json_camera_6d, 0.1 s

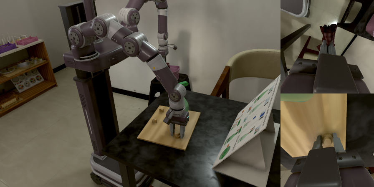R 177 191 1080, 9 87 49, 89 15 -43, 37. L 180 -220 1724, 9 86 50, 40 -49 78, 8. Base. Camera 1488, -10 -86 -49
{"right": {"position": [0.177, 0.191, 1.080], "rotation": [0.447, -0.472, 0.760, 0.890, 0.152, -0.429], "gripper": 0.037}, "left": {"position": [0.180, -0.220, 1.724], "rotation": [-0.913, -0.129, 0.387, 0.398, -0.486, 0.778], "gripper": 0.008}, "base": [0.000, 0.000, 0.000]}

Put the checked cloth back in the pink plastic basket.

{"right": {"position": [0.177, 0.191, 1.080], "rotation": [0.447, -0.472, 0.760, 0.890, 0.153, -0.429], "gripper": 0.056}, "left": {"position": [0.180, -0.220, 1.724], "rotation": [-0.914, -0.128, 0.385, 0.396, -0.486, 0.779], "gripper": 0.006}, "base": [0.000, 0.000, 0.000]}
